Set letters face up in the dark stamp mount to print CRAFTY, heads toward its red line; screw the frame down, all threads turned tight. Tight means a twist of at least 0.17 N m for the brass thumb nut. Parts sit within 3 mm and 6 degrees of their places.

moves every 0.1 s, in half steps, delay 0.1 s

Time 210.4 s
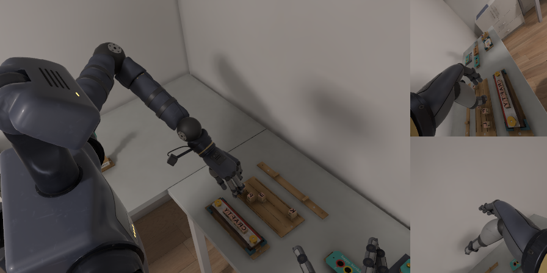C543 R540644331509496600598480491096t515488623i521606624m504606625r487607622l472604602e457700253 L496724433520598496430517569035t516478625i523428625m506428625r490460566l479461560e417636491

L496498511501488496500e436566497
L497496507499488496500e445564491
L498494502499488494500e448560488
L495496507499488494500e450556484
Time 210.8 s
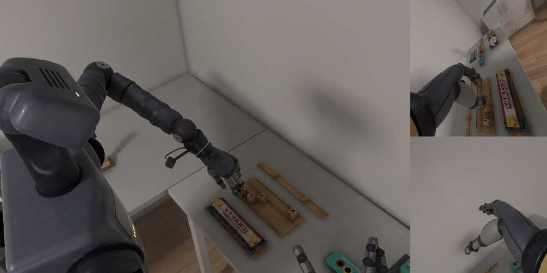C543 R540644331509496600598480491096t515488623i521606624m504606625r487607622l472604602e457700253 L495723434524597496425521562035t516478625i523428625m506428625r490460566l479461560e404650490

L495498507499490494500e455556481
L497496505499490494500e459556478
L497496507499488494500e460556474
L499496504499488494500e463554471
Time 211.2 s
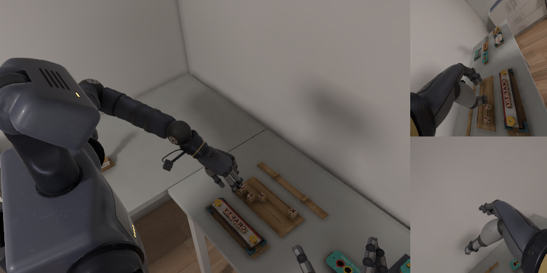C543 R540644332509496600598480491096t515488623i521606624m504606625r487607622l472604602e457700253 L495722436528596498421524556035t516478625i523428625m506428625r490460566l479461560e395662486

L497498505497490495500e465550471
L495496507497486495500e459560460
L494496509496478491500e448578439
L492494512496472489500e443586422
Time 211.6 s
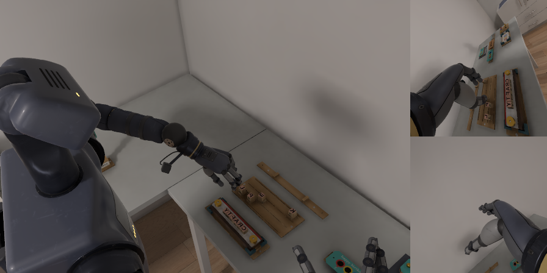C543 R540644332509497600598480491096t515488623i521606624m504606625r487607622l472604602e457700253 L494722437532595499417529547035t516478625i523428625m506428625r490460566l479461560e386674479

L488494513498472488500e447582413
L490494512498472488500e454576408
L492494512495470487500e461570404
L491490514494462483500e462578369
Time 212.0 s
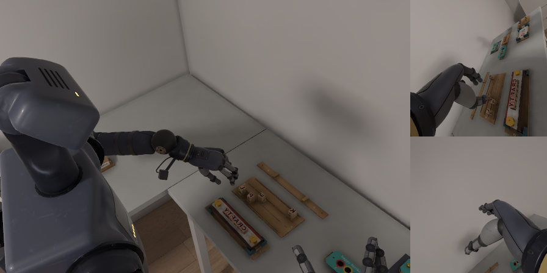C543 R539644331509496600598480491096t515488623i521606624m504606625r487607622l472604602e457700253 L492720440540591503412538528035t516478625i523428625m506428625r490460566l479461560e375691462

L486488519493450477500e468586319
L482488520491442475500e482576291
L483488516491446477500e504552305
L489488515494454481500e525532319
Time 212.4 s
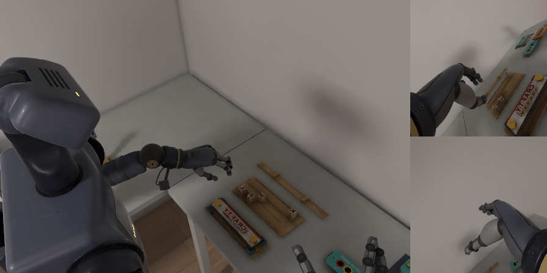C543 R539644332509496600598480491096t515488623i521606624m504606625r487607622l472604602e457700253 L490718444550586512414551497035t516478625i523428625m506428625r490460566l479461560e368707427

L493490514494460483500e545518327
L494494511495468487500e549504357
L495496507498480492500e539498406
L498496502499492496500
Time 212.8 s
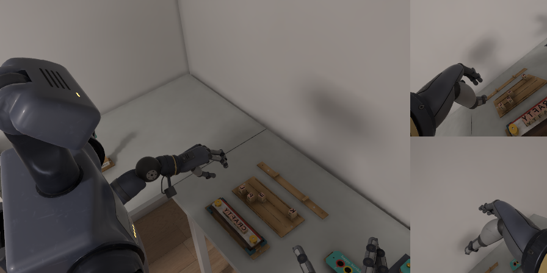C543 R540644331509496600598480491096t515488623i521606624m504606625r487607622l472604602e457700253 L487716447555580525427561468035t516478625i523428625m506428625r490460566l479461560e375711392

L500496500500498498500
hold
hold
L500500500
